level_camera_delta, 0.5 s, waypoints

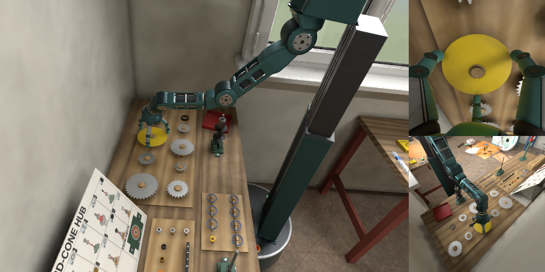R -164 869 970, 1 100 0, 81 -1 -59, 137, tips 0 -76 153, 67 39 153, -67 39 153. Base. Camera 914, 7 66 75, 99 -11 0

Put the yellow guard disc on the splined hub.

R500500500500500500476t500507501i486492500m514492500 B500500500
